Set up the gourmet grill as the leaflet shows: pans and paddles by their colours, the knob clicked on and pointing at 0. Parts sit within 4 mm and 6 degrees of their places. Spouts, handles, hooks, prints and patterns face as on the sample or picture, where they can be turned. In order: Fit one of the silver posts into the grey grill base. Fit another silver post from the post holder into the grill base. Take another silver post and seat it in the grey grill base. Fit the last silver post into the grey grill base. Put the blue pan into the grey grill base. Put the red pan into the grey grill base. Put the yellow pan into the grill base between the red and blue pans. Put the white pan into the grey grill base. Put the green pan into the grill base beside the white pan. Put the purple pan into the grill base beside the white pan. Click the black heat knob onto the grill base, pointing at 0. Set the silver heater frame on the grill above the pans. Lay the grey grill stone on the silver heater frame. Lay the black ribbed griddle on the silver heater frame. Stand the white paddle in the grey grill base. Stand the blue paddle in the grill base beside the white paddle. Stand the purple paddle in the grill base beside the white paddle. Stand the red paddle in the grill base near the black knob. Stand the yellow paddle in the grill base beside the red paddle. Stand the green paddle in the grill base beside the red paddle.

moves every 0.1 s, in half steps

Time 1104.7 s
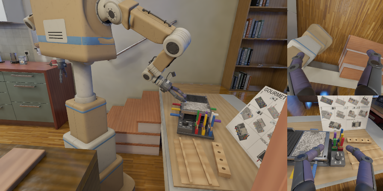C521 R559578446583551476473499404059t500462646i500537646e535505413 L340586550500600500475500597126t500590636i500410637e298479557

hold
hold
hold
hold
hold
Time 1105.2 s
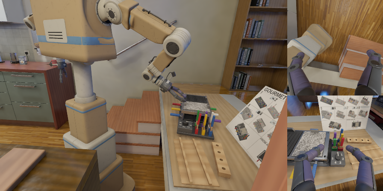C521 R559578446583551476473499404059t500462646i500537646e535505413 L340586550500600500475500597126t500590636i500410637e298479557

done
